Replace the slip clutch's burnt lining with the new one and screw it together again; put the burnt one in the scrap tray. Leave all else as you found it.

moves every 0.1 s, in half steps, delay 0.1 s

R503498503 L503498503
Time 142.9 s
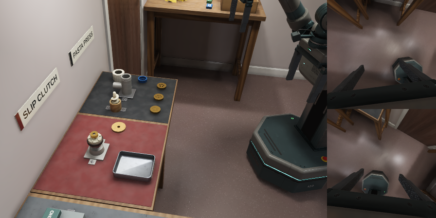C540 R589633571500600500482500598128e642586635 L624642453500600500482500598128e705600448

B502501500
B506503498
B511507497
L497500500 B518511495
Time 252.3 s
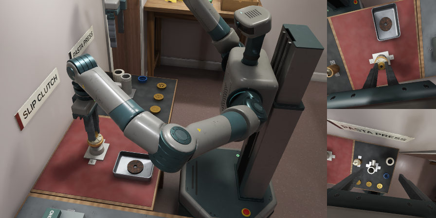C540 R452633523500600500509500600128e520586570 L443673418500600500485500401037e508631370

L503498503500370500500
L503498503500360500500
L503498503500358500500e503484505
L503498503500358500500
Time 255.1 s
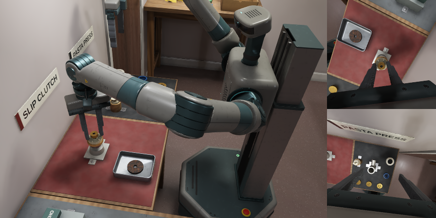C540 R452633523500600500509500600128e520586570 L443672418500600500410500456037e517608376

hold
hold
hold
L502498501500508500500
L502498501500546500500e486532489
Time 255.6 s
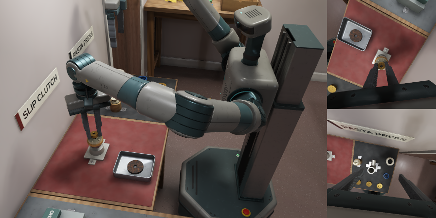C540 R452633523500600500509500600128e520586570 L443672418500600500410500456024e517608376

L502498501500592500500
L502498501500626500500
L502498501500640500500e483536489
L502498501500644500500
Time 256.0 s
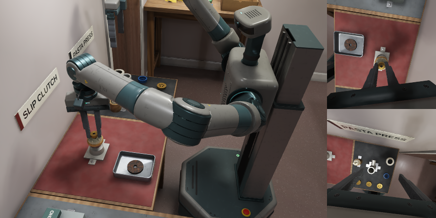C540 R452633523500600500509500600128e520586570 L443673418500600500400500505024e515615373

L502498501500644500500e487526494
L502498501500640500500e491514498
L502498501500636500500
L502498501500636500500e490514500
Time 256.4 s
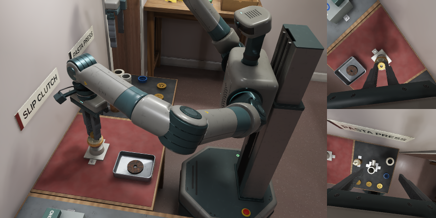C540 R452633523500600500509500600128e520586570 L443673418500600500436500577024e514618372

L502498501500638500500
L502498501500642500500e488520498
L502498501500642500500
L502498501500644500500
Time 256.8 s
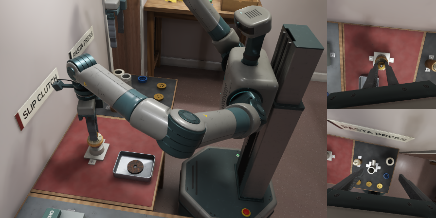C540 R452633523500600500509500600128e520586570 L443673418500600500511500599024e512621371

L500498503500644500500e487520500
L500498503500644500500
L500498503500644500500
L500498503500644500500e492516501
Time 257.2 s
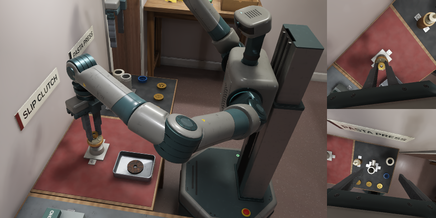C540 R452633523500600500509500600128e520586570 L443673418500600500581500559024e511625371

L500498503502642501500
L500498503502628501500
L502498501500612500500
L503498503500598500500e492512501
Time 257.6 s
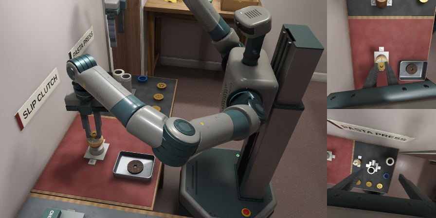C540 R452633523500600500509500600128e520586570 L443673418500600500599500484024e510628370

L503498503500594500500
L503498503500592500500
L503498503500592500500
L502498501500590500500e493510502
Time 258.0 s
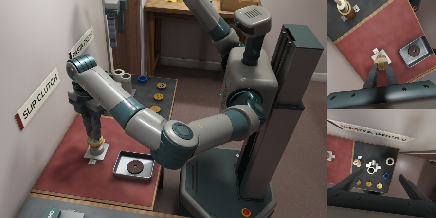C540 R452633523500600500509500600128e520586570 L443673418500600500576500435024e509629370

L502498501500590500500
L502498501500572500500
L503498503500548500500
L503498503500526500500
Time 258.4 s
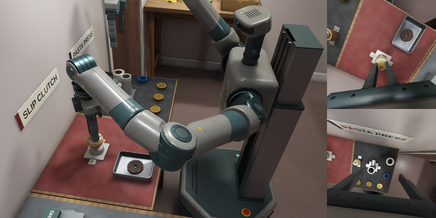C540 R452633523500600500509500600128e520586570 L443673418500600500539500408025e508631370

L503498503500516500500
L502498501500512500500
L502498501500512500500
hold
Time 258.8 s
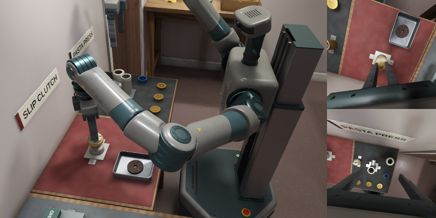C540 R452633523500600500509500600128e520586570 L443673418501600500529500404024e508631370

L502498501499506502500
hold
hold
L503498503500530500500e499502502
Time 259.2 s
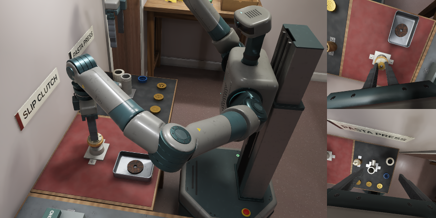C540 R452633523500600500509500600128e520586570 L443673418500600500526500404024e508631370

L503498503500558500500
L503498503500576500500
L502498501500572500500
L502498501500550500500e497500503
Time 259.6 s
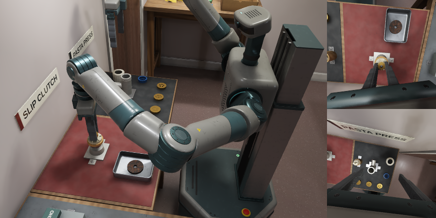C540 R452633523500600500509500600128e520586570 L443673418500600500497500400025e508632370

hold
hold
hold
hold
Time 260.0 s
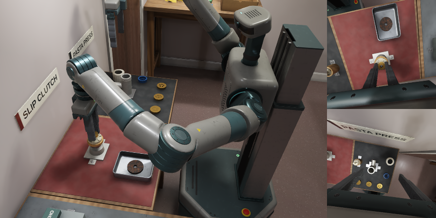C540 R452633523500600500509500600128e520586570 L443673418500600500481500402024e508632370

L503498503500458500512
L503498503500416500500
L503498503500384500500
L502496501500374500500e503488503
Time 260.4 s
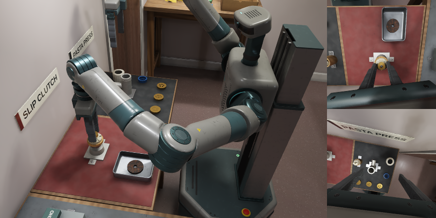C540 R452633523500600500509500600128e520586570 L443673418500600500517500402036e508631370

L502496501500372500500
L502496501500372500500
L503498503500372500500e505484504
L503498503500378500500
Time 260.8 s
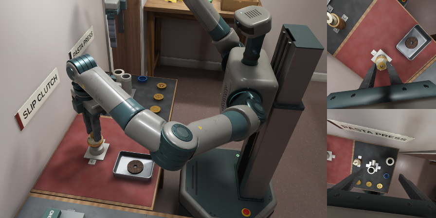C540 R452633523500600500509500600128e520586570 L443673418500600500579500439036e509629370

L503496503500412500500
hold
L502498501500484500500
L502498501500496500463
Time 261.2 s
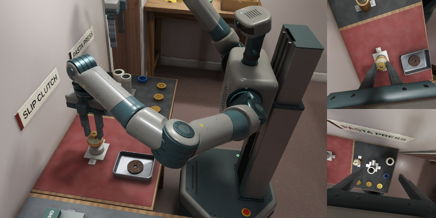C540 R452633523500600500509500600128e520586570 L443673418500600501596500474036e510628370

hold
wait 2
L502496501499504502500
L502496501499530502500
L502496501499558502500
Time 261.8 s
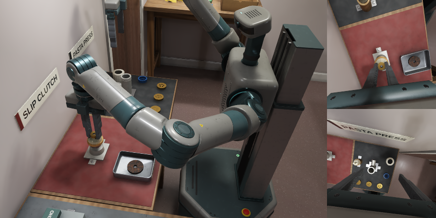C540 R452633523500600500509500600128e520586570 L443673418500600500596500471024e510628370

L502496501500582500500e493508502
L502498501500586500500
L503498503500572500500
L503498503500554500500
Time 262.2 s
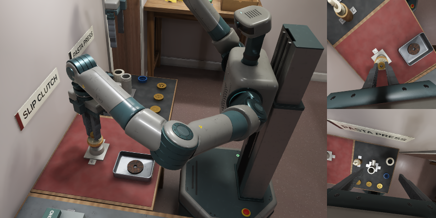C540 R452633523500600500509500600128e520586570 L443673418500600500573500432025e509629370

L503498503500538500500
L502498501500534500500
L502498501499532502500
L502498501499532502500
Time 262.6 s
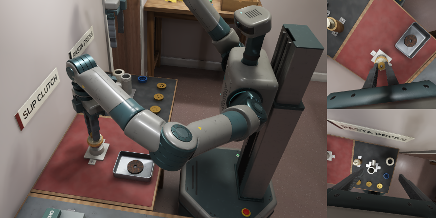C540 R452633523500600500509500600128e520586570 L443673418500600500558500419025e509630370

L503498503500532500500
L503498503500532500500e497500503
L503498503500532500500
L502498501500532500500
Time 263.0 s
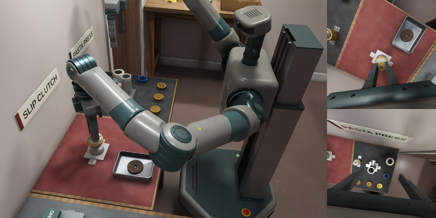C540 R452633523500600500509500600128e520586570 L443673418500600500543500410025e509630370

L502498501500532500500
L502498501500528500500
L502498501500520500500
hold
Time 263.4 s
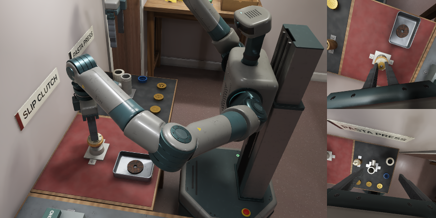C540 R452633523500600500509500600128e520586570 L443673418500600500528500404024e508631370

hold
hold
hold
L503498503499502502520
hold
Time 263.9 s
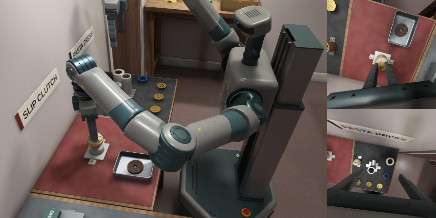C540 R452633523500600500509500600128e520586570 L443673418500600500526500404032e508631370

hold
hold
L502486501500500500540e501488506
L502466501500500500540e503470512
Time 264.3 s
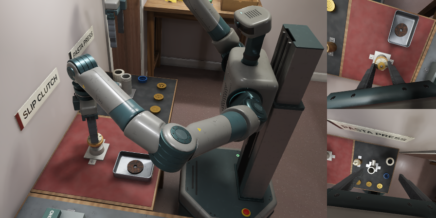C540 R452633523500600500509500600128e520586570 L443673418500600500526500403073e508631370

L506436502500500500516e508450519
L512408502e517426527
L532394498e535414520
L563394492e559414503
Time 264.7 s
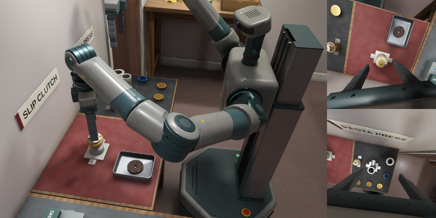C540 R452633523500600500509500600128e520586570 L444660418500600500526500403089e511620373

L581414488e567432487
L578446489e556462478
L556474494e533486481
L530492498e513498490
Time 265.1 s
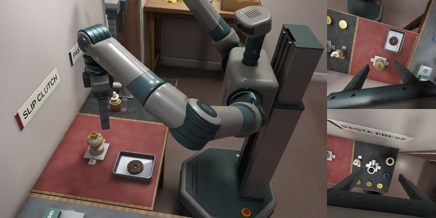C540 R452633523500600500509500600128e520586570 L456649416499600500526500403089e522611370

hold
hold
hold
hold
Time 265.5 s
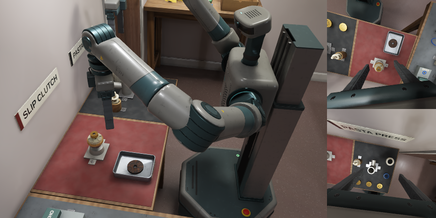C540 R452633523500600500509500600128e520586570 L458649416500600500526500403089e522611369

L503498503
hold
hold
hold
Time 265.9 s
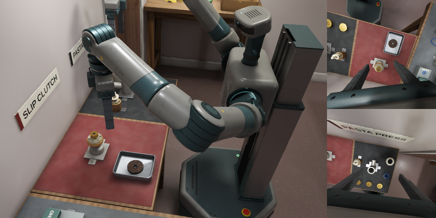C540 R452633523500600500509500600128e520586570 L458649416500600500526500403089e522611369

hold
hold
hold
hold
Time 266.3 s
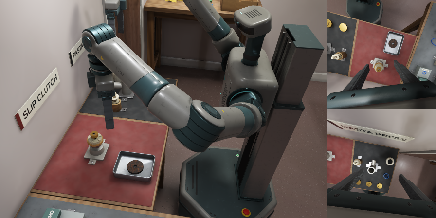C540 R452633523500600500509500600128e520586570 L458649416500600500526500403089e522611369

done
